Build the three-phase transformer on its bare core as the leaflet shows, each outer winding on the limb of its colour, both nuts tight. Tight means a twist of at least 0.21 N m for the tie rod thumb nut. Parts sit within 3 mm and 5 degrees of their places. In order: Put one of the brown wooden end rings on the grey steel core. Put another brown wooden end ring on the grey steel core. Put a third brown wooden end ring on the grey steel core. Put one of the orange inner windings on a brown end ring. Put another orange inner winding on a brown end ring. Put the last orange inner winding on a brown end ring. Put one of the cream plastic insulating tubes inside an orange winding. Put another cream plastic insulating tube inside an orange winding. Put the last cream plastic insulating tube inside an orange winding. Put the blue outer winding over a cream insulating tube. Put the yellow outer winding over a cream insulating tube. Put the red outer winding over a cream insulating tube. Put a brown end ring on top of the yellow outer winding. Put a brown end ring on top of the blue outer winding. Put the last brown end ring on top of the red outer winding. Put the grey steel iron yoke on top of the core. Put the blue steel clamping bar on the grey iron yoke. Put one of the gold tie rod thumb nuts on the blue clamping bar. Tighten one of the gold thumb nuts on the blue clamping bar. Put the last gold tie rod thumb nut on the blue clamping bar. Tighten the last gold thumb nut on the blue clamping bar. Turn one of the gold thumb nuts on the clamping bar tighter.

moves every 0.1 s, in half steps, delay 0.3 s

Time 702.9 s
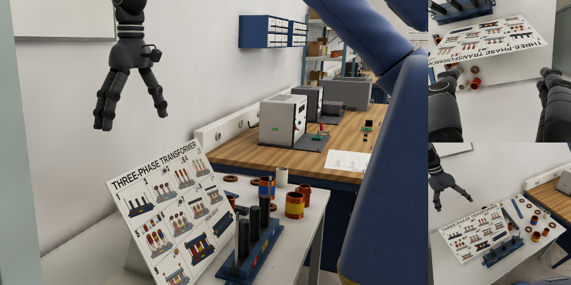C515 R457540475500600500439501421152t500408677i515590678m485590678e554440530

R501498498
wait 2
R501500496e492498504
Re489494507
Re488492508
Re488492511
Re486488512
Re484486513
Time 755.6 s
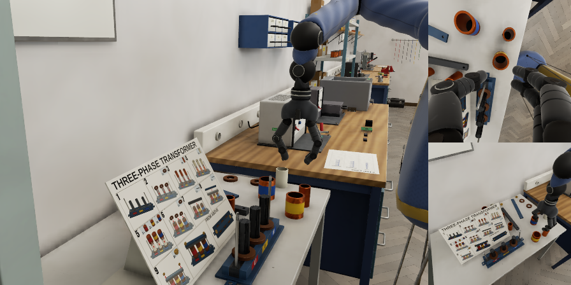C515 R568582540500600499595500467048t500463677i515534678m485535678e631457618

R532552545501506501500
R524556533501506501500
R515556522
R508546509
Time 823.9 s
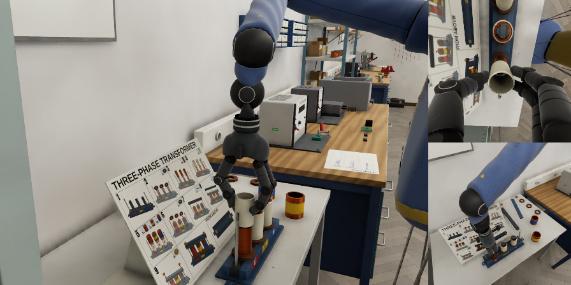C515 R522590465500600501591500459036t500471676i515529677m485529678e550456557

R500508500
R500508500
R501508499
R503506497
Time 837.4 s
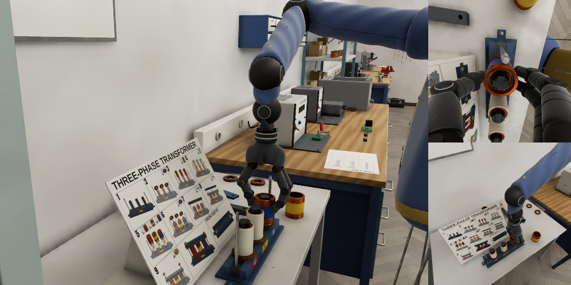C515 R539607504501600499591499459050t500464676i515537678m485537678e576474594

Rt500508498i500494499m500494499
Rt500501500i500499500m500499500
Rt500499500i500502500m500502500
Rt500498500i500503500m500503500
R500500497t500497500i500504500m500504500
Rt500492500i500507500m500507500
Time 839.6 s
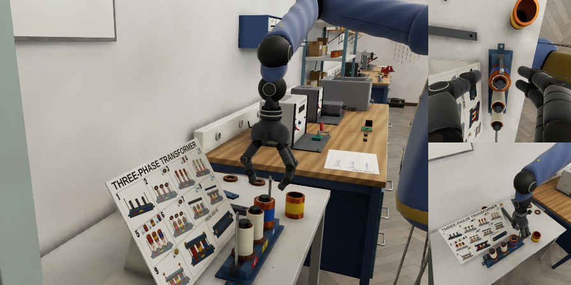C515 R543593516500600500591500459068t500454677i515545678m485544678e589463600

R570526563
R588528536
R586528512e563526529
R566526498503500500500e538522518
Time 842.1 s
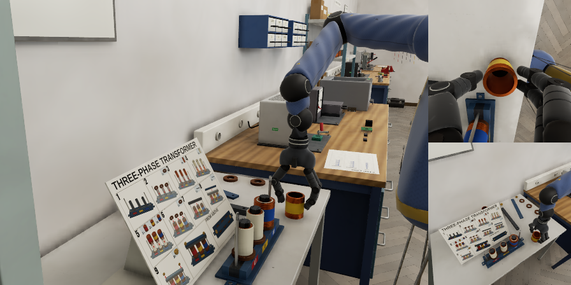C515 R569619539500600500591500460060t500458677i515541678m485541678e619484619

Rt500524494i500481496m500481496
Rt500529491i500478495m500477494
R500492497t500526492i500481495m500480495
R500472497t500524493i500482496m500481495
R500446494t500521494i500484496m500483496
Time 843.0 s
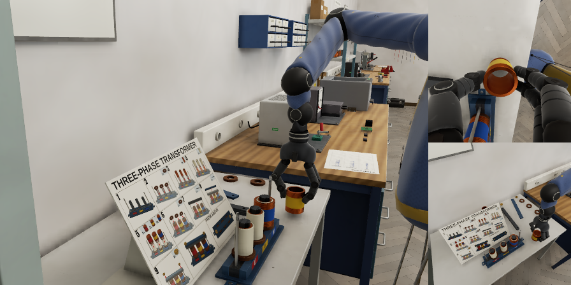C515 R569613538500600500591500460050t500463676i515536678m485536678e620480619

R485414430t500516496i500487497e456438468
R480424418m500487497e438438458
R472438408t500515496i500488497e425448452
R465448407e419458446
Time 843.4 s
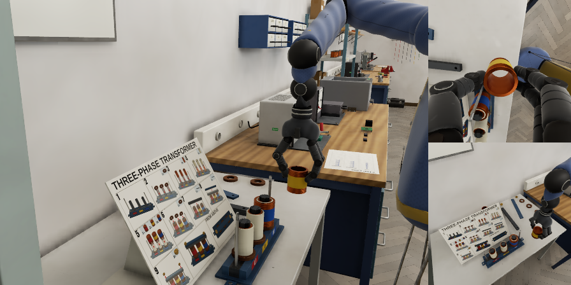C515 R568592531500600500591501459050t500463676i515536678m485536678e618465616

R454458405m500488497e413466441
R445468408e414476440
R435478410e416486438
R427486419e420494436
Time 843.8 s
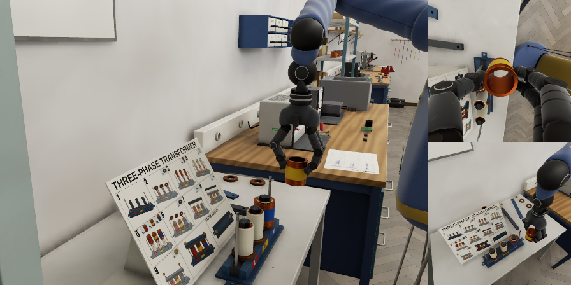C515 R562581513500600501591500459050t500463676i515536678m485536678e601453605

R421496427e426502442
R416504435e432512447
R418522445e437528454
R425536457e444536461
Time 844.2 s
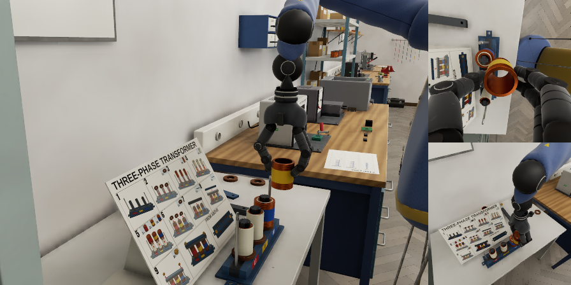C515 R548577495501600501591500459050t500463676i515536678m485536678e581449589

R455544476e464540481
R485542492e483536498
R503526500e496524507
Re502510507
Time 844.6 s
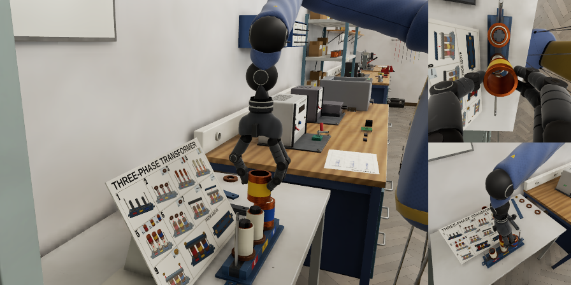C515 R531583485501600500591499459050t500463676i515536678m485536678e567453577

hold
hold
hold
R500500497
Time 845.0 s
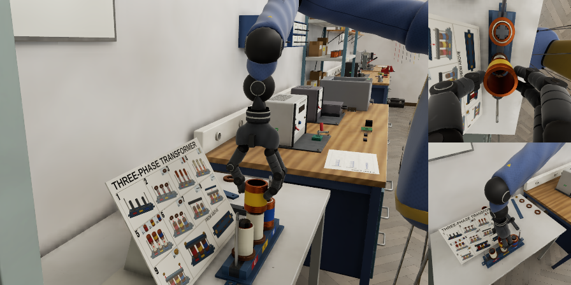C515 R531588485500600500591500459050t500463676i515536678m485536678e564458576

R501504499
R501506499
R501506499
R500506497
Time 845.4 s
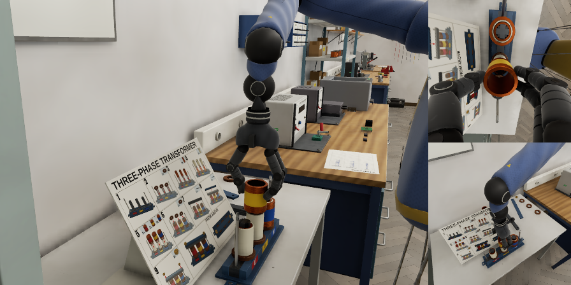C515 R531589485500600500591500459050t500463676i515536678m485536678e564458576

R500506497
hold
hold
hold
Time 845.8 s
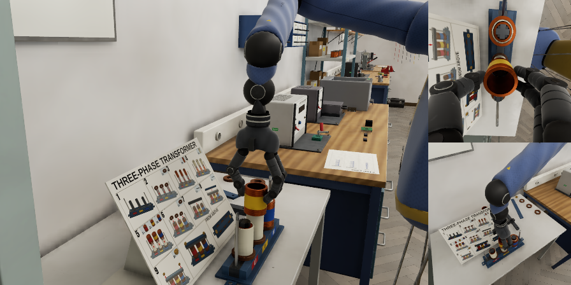C515 R531591485500600500591500459050t500463676i515536678m485536678e563460577

R503520497
R503544497e490536502
R503560497e486548501
R500562497500500500500e487548502
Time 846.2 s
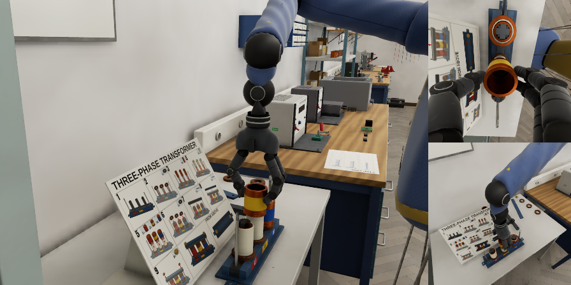C515 R531592485500600500591500459050t500463676i515536678m485536678e563460577

R503552497e490544502
R503536497e495532503
R500516497e500518506
Re502508504
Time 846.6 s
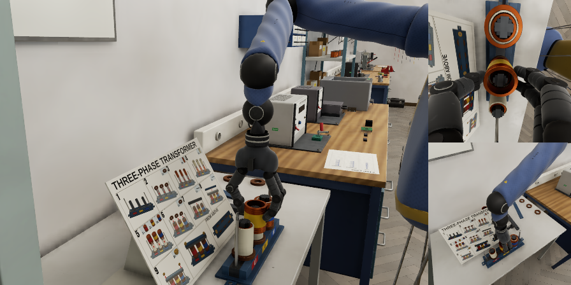C515 R531605485501600500591499459050t500463676i515536678m485536678e560469576

R501496499
hold
hold
hold
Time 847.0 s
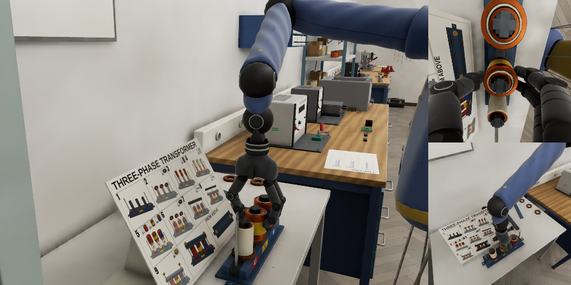C515 R531609485500600500591499459050t500463676i515536678m485536678e559473576

R500498497t500508499i500494499m500493499
Rt500499500i500499500m500499500
Rt500498500i500501500m500501500
Rt500498500i500503500m500503500
Rt500497500i500504500m500504500
Rt500493500i500508500m500508500
Ri500506500
Rm500504500
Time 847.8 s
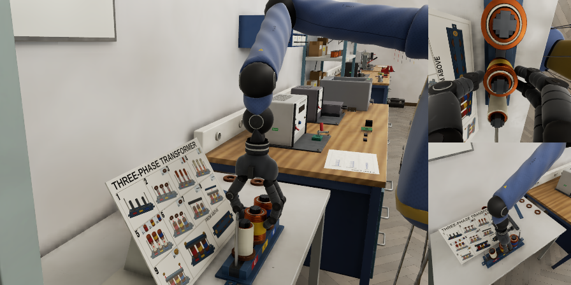C515 R531609485500600500591500459055t500460677i515538678m485538678e559473576

hold
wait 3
R501484496
R501460496
R500432497
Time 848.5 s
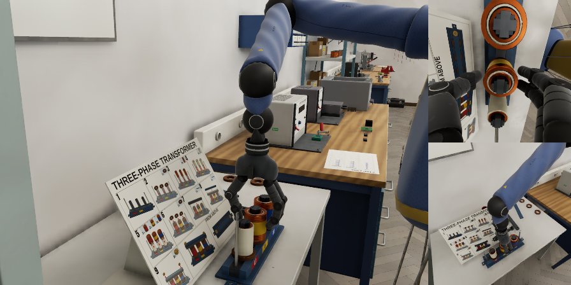C515 R531609485500600500591500459068t500454676i515545678m485545678e559473576

R499406499e526430504
R493394502501502499500e532420507
R482388508501504499500e537422509
R467396516499508499500e539432508
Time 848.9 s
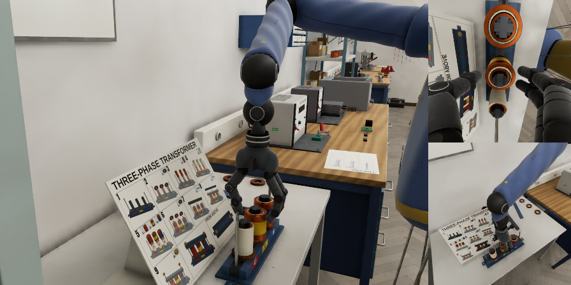C515 R531601485500600500591500459068t500454676i515545678m485545678e560468577

R452402524499512499500
R439412532501516499500
R431422538501520499500
R423432541500522500500
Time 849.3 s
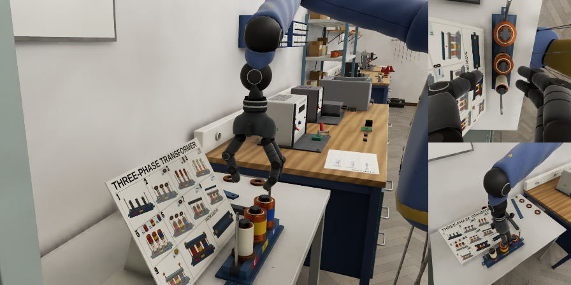C515 R527580487500600500590500457068t500454676i515545678m485545678e568452578

R416442546500522500500e511478497
R412454547501522501500e505460480
R409464550501524501500e498452466
R407470551501526501500e488472471
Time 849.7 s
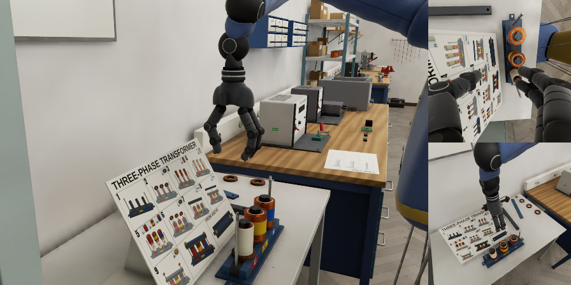C515 R513563495501600499583499445068t500454676i515545678m485545678e573443579

R408478552501526501500e480500480
R407490553501524501500e472514480
R405498555503524503500e466524478
R405506555503526503500e462528474
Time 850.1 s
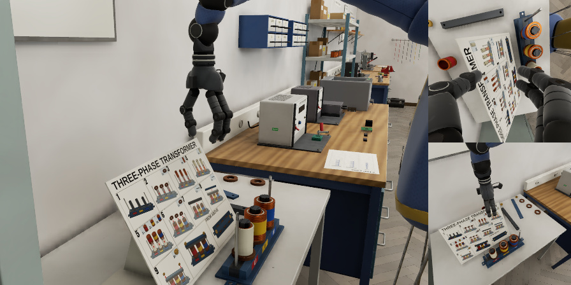C515 R494555506501600499573499431068t500454676i515545678m485545678e573435574

R405514552503526503500e457534470
R407522551503526503500e453540469
R411534549503524503500e449550467
R413544549503524503500e448556465
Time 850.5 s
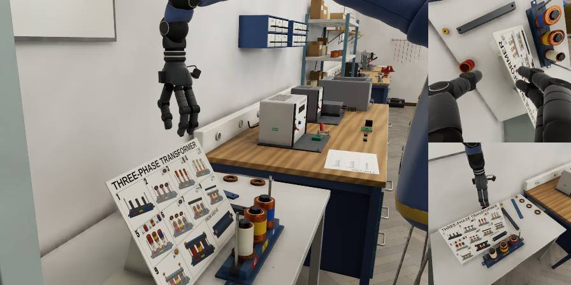C515 R475554517501600499559499419068t500454676i515545678m485545678e566439569

R418554547503522503500
R426564541503520503500
R433578536503518503500
R445588529503516503500
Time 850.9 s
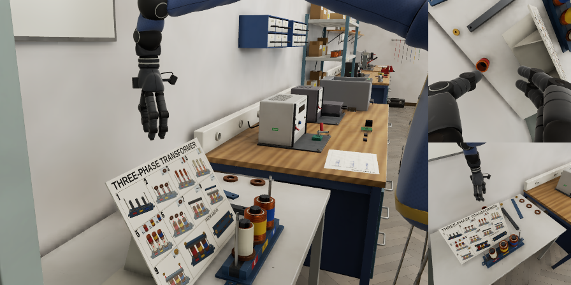C515 R455561528501600499544499410068t500454676i515545678m485545678e556447561

R459600522503512503500
R474604511502506504500
R488608505502504504500
R497596500
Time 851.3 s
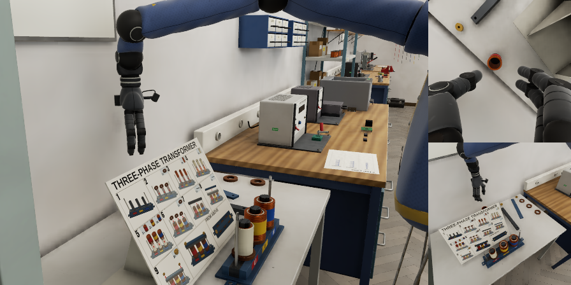C515 R440576537501600499531499405068t500454676i515545678m485545678e546462553

R501578496501500501500
R503548494
R503520494
R503502497
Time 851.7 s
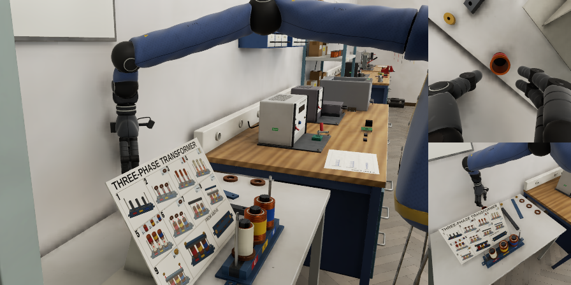C515 R436597539500600499527499404068t500454676i515545678m485545678e542478552

hold
hold
R500504497
R500516497
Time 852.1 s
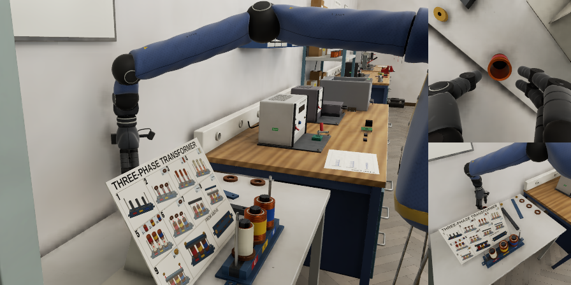C515 R436604539500600500528500404068t500454676i515545678m485545678e541482552

R500542497
R501564499
R503566497
R501546499
